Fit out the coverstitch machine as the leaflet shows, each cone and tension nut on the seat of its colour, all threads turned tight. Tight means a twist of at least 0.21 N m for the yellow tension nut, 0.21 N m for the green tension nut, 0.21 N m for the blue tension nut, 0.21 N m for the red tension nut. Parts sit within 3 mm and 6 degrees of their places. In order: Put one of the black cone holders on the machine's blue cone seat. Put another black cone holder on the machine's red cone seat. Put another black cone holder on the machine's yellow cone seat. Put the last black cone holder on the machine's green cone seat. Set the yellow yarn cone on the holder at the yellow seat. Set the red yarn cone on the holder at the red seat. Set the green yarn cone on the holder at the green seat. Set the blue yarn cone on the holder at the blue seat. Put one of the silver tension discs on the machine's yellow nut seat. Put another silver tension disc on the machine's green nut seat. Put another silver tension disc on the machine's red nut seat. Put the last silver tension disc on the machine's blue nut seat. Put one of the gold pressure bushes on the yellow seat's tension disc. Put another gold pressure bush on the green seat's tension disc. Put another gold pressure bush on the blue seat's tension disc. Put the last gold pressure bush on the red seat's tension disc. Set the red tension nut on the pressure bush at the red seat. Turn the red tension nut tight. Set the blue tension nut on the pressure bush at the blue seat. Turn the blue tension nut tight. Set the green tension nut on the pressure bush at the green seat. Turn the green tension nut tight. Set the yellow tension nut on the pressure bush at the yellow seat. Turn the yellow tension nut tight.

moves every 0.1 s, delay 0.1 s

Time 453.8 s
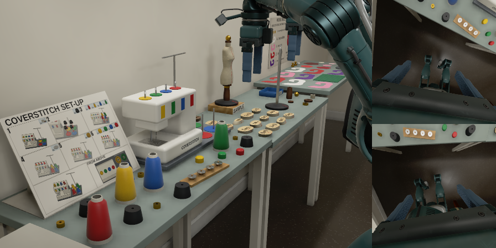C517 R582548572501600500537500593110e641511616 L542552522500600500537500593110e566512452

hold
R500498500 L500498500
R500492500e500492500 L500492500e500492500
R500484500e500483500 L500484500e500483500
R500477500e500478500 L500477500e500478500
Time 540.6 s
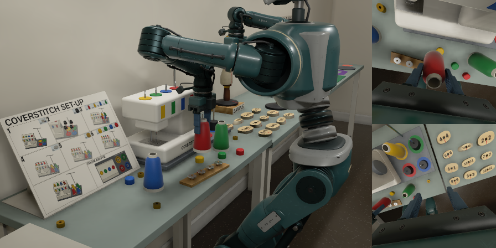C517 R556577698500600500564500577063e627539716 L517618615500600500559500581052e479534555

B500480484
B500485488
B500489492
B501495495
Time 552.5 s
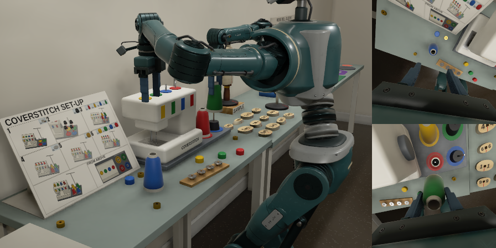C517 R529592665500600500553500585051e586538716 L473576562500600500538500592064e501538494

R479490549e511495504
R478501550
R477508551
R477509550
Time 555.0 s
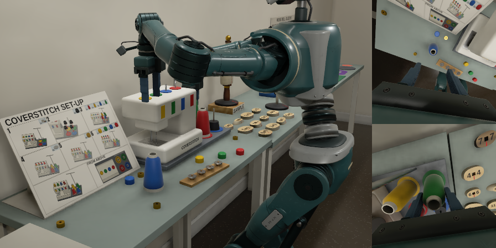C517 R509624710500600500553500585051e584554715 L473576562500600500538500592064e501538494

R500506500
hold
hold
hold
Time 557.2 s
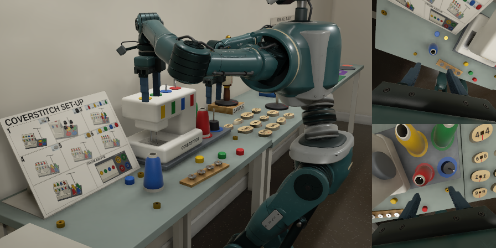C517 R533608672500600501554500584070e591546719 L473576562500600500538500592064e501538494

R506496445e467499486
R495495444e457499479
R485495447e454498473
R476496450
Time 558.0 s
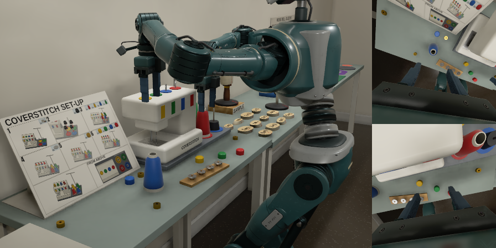C517 R519604632501600501554499584070e560545698 L473576562500600500538500592064e501538494

R463496459
R465496461
R468497465
R476498475
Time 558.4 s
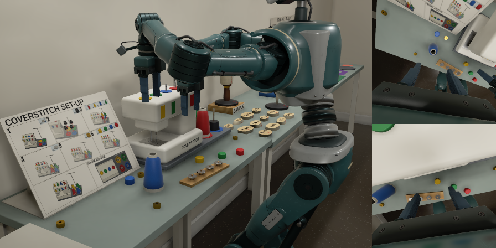C517 R503603613501600501554499584070e545545675 L473576562500600500538500592064e501538494

R484499485
R492499494
hold
hold
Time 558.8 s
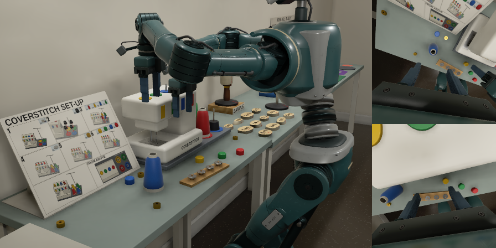C517 R499602609500600501553499585070e543545669 L473576562500600500538500592064e501538494

hold
B500501500
B499505500
B499510500
B498516500
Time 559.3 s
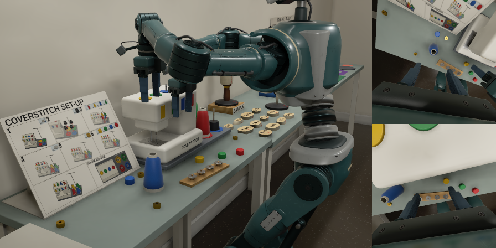C517 R498602608500600500553500584070e543545669 L473576561500600500538500592064e501538494

B497521500
B497525500
B496529500
B496532499
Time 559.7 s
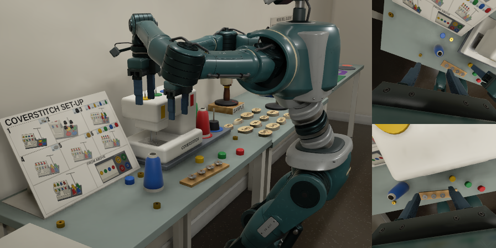C517 R494602598500600500553500585070e538545659 L468576551500600500538500592064e496538483

B496535499
B496537500
B495538500
B495538500
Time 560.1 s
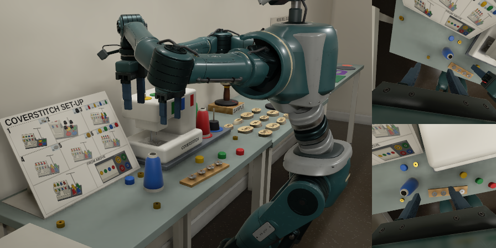C517 R488602586500600500554500584070e533545649 L462576539500600500538500592064e491538473

B495537500
B495535500
B496532499
B496530499
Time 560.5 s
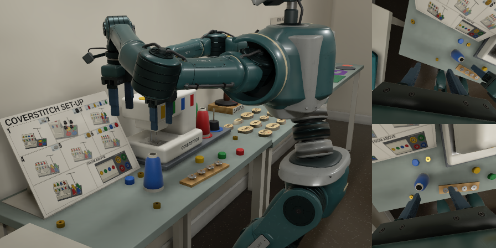C517 R481602571500600501554500584070e526545631 L455576524500600500538500592064e483538456

B497527500
B497523500
B498518500
B498513500
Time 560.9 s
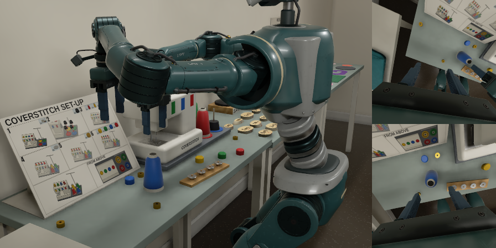C517 R476602562500600501554499584070e521545622 L451576515500600500538500592064e479538447

B499507500
hold
hold
R500506501
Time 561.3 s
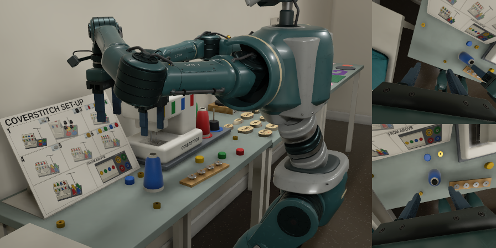C517 R476602560500600500554500584070e521545620 L450576513500600500538500592064e478538445

R500513501
R500524501
R500530502
R499526502
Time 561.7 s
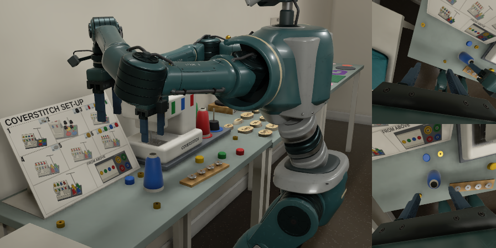C517 R476611561500600501554499584070e521549621 L450576513500600500538500592064e478538445

R499518501
R500509501
hold
R500500500
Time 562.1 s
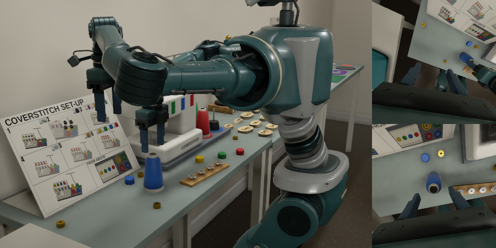C517 R475616561500600501554500584070e521552620 L450576513500600500538500592064e478538445

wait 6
R500504499
R499509499499500500495
R499518500
R500525501500500500496
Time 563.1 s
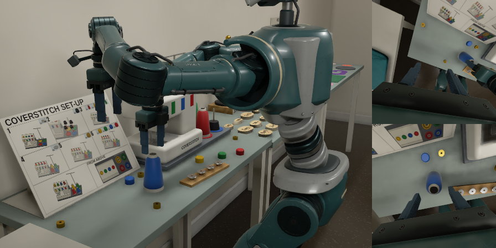C517 R475618561500600500554500584065e521554620 L450576513500600500538500592064e478538445

R501528500
R500525499
R500520500
R499513500
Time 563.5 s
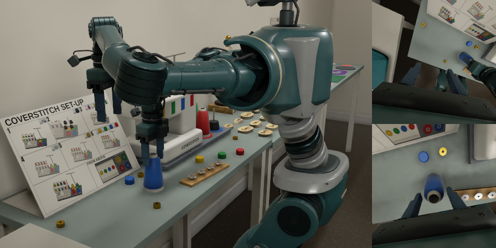C517 R475628561500600500554500584061e521558619 L450576513500600500538500592064e478538445

R500506500
hold
hold
R500500501500500500495
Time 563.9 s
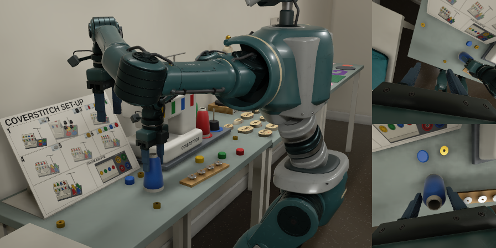C517 R475632561500600500554500584061e521560618 L450576513500600500538500592064e478538445

hold
R500500500
R500500499500500500495
hold
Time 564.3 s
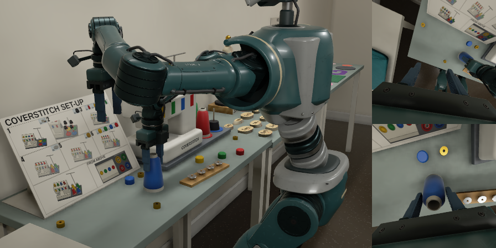C517 R475632561500600500554500584052e521560618 L450576513500600500538500592064e478538445

R500500500500500500495
hold
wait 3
R500493500500500500505
R501487502
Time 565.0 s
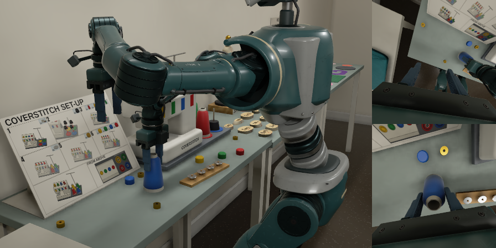C517 R475632561500600500554500584051e521560618 L450576513500600500538500592064e478538445

R507483510
R514482521
R521483532
R527486540500501500500
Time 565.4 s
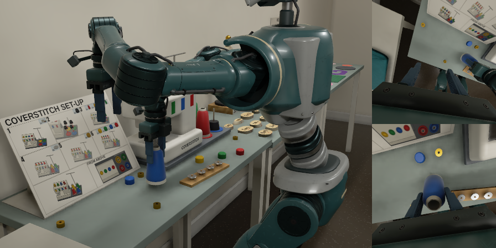C517 R479625567500600500554500584051e524555629 L450576513500600500538500592064e478538445

R530489543
R530489544500501499500
R529489543500501499500
R530489544
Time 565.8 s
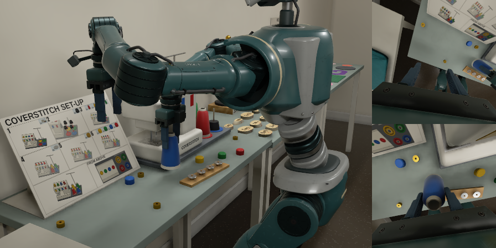C517 R492620585500600500555500584051e536551648 L450576513500600500538500592064e478538445

R531489544
R530489543500501500500
R529489543
R530489544501501499500
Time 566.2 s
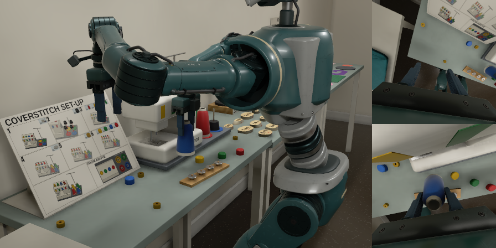C517 R505615603499600499556501583051e554548663 L450576513500600500538500592064e478538445

R530489544501501499500
R530489544
R530489544
R530489544500501500500
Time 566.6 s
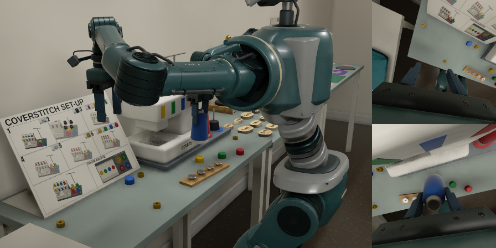C517 R517610621500600500557500582051e577545672 L450576513500600500538500592064e478538445

R530489543
R530489544501501499500e554493504
R529489544501501499500
R528489544
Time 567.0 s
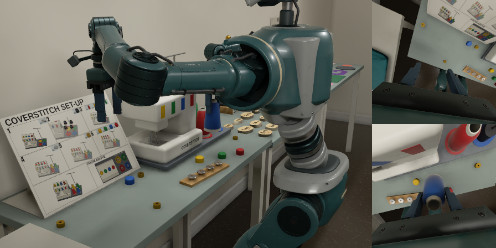C517 R530606640500600500558500582051e600543673 L450576513500600500538500592064e478538445

R524488546500501500500
R518488548
R511488551500501499500
R504488552501501499500
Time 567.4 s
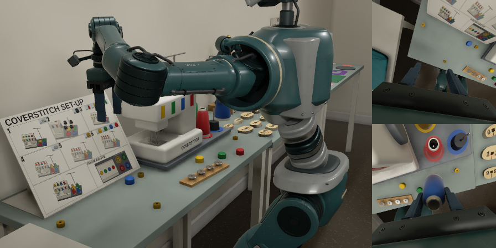C517 R539601659500600499559501581051e614544671 L450576513500600500538500592064e478538445

R496488552
R490488551501501500500
R486488549
R485490547501501500500e478493504
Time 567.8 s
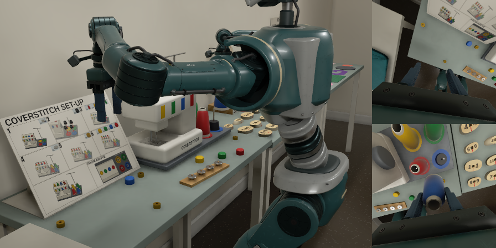C517 R537596681500600499560500580051e611543672 L450576513500600500538500592064e478538445

R487498539e481494503
R491508527
R495514514
R497514505
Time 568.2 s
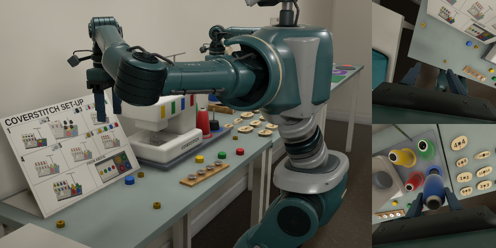C517 R533597696500600500560500580051e605542673 L450576513500600500538500592064e478538445

R499508501
hold
R500500499
hold
R500501499
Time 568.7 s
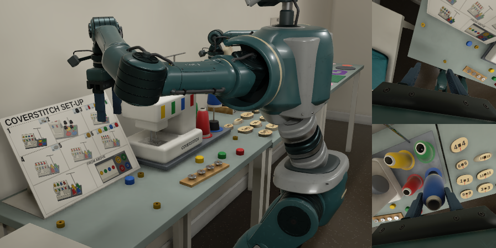C517 R533600696500600500560500580051e605543673 L450576513500600500538500592064e478538445

R499506499
R498513498
R498523499
R499531499
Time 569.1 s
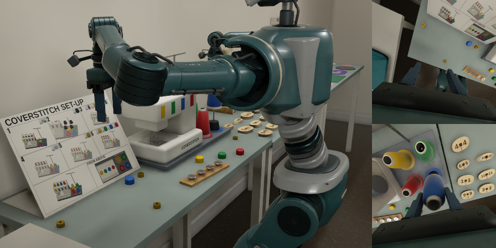C517 R532604695500600500560500580051e604544673 L450576513500600500538500592064e478538445

R500536500
R500536500
R500533500
R500527500
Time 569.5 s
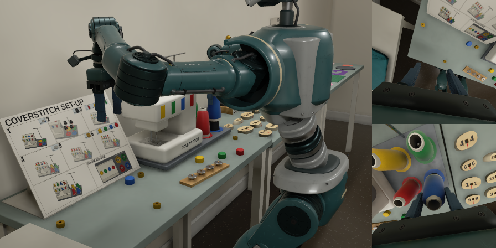C517 R532619695500600500560500580051e602548673 L450576513500600500538500592064e478538445

R500519500
R500512500500500500512
R500506500
hold
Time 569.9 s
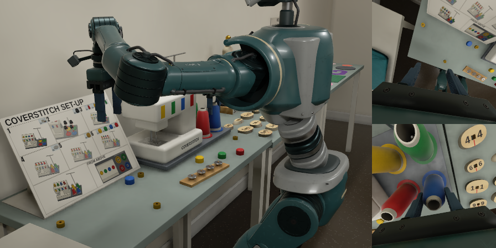C517 R532626695500600500560500580052e601550673 L450576513500600500538500592064e478538445

hold
hold
hold
R500494500
R500486500
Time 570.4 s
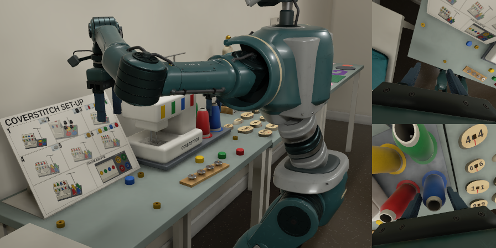C517 R532626695500600500560500580063e601550673 L450576513500600500538500592064e478538445

R500472500
R500462497500500500495e506487500
R497458486e506486500
R495463473e504489499
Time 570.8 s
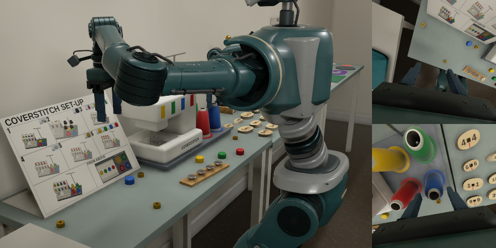C517 R532616695500600500560500580063e603547673 L450576513500600500538500592064e478538445

R492474460499499500500e503493499
R490485452e498494500
R489491448500499500500e493497501
R489493447500499500495e490498501
